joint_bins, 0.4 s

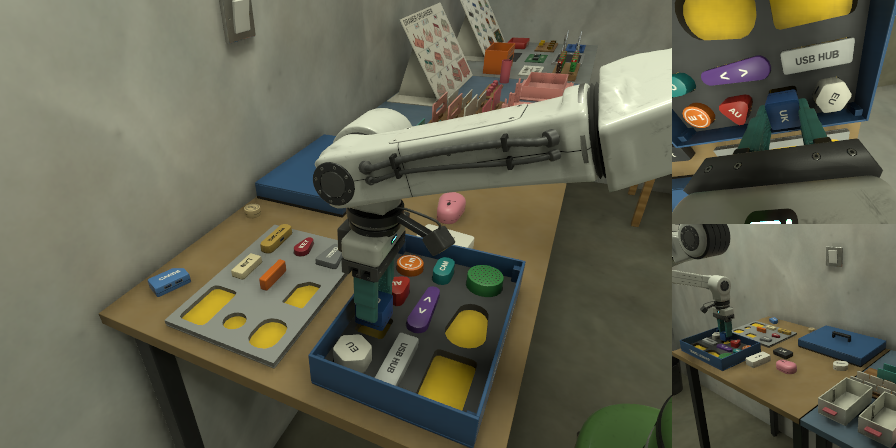R joints -104 75 112 99 -70 -71 -1, 588 319 63, 1 0 -100, 0 100 0, 40. Torso joints 534. Base. Camera 392 768 488, 42 -74 -52, -89 -46 -5

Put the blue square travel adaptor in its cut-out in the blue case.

129 122 131 121 132 132 131 82 128 128 128 128
